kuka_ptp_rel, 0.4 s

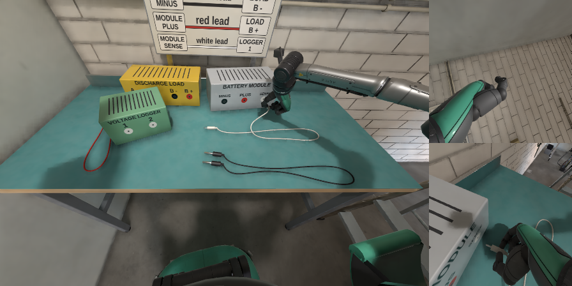R joints 104 59 -99 92 -113 81 -43, 605 -350 41, 36 31 -88, -3 -94 -34, 1, tips 18 35 106, 19 55 108, 6 45 63, -10 43 56, -22 42 51. L joints 113 22 -9 118 30 -96 133, 331 164 746, 50 -70 51, -80 -60 -3, 0, tips 52 -88 73, 17 -80 125, 4 -87 125, -13 -88 121, -28 -92 108. Torso joints 206. Base. Head -12 40. Camera 156 -18 400, 63 -16 -76, -20 -98 4

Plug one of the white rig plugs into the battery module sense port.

R: PTP_REL {A1 -0.61, A2 -2.79, A3 0.34, A4 -5.71, A5 1.15, A6 -0.21, A7 -1.75}
R: GRIP(0.0)
L: PTP_REL {A1 0.08, A2 0.00, A3 0.00, A4 0.02, A5 0.02, A6 -0.07, A7 0.02}
